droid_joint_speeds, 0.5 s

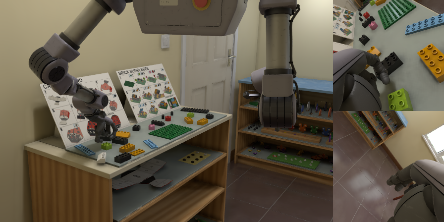R joints -19 6 125 158 68 -166, 376 -259 971, 3 -32 -95, 96 -24 11, 96, tips 15 -12 123, 26 105 124, 5 106 125, -16 106 122, -40 102 103. L joints -35 34 99 36 -26 -7, 269 437 841, 0 0 -100, -99 16 0, 25, tips 15 -19 108, 23 -74 109, 5 -43 74, -11 -40 66, -27 -38 60. Torso joints 634. Base. Camera -1030 -301 1361, 91 33 -25, 34 -94 1

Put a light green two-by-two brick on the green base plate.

[0.00, 0.00, 0.00, 0.00, 0.00, 0.00, 0.00, 0.000, 0.000, 0.000, 0.000, 0.000, 0.000, 0.000, 0.000, 0.000, 0.000, 0.000, 0.000, 0.000, 0.000, 0.000, 0.04, -0.04, -0.06, 0.04, 0.00, -0.09, 0.74, 0.000, 0.000, 0.000, 0.000, 0.000, 0.000, 0.000, 0.000, 0.000, 0.000, 0.000, 0.000, 0.000, 0.000, 0.000, 0.000, 0.000, 0.000, 0.000]
